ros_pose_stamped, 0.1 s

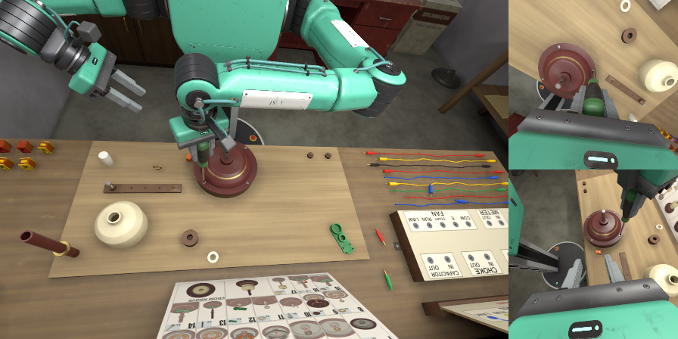R 412 -216 260, 0 67 -74, 100 1 1, 44. L 529 -62 210, 1 -1 -100, 42 -91 1, 29. Base. Camera 848 -26 694, -49 16 -86, 6 99 15
right_pose: {position: {x: 0.4124, y: -0.2163, z: 0.2598}, orientation: {x: -0.656, y: -0.663, z: -0.257, w: 0.253}}
right_gripper: {position: 0.0443}
left_pose: {position: {x: 0.5290, y: -0.0620, z: 0.2100}, orientation: {x: 0.976, y: 0.217, z: 0.003, w: 0.004}}
left_gripper: {position: 0.0288}
base: {forward: 0.0000, left: 0.0000, turn_left: 0.000}

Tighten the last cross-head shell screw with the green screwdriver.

right_pose: {position: {x: 0.4128, y: -0.2161, z: 0.2602}, orientation: {x: -0.656, y: -0.662, z: -0.257, w: 0.253}}
left_pose: {position: {x: 0.5292, y: -0.0610, z: 0.2071}, orientation: {x: 1.000, y: -0.030, z: 0.005, w: 0.002}}
left_gripper: {position: 0.0001}
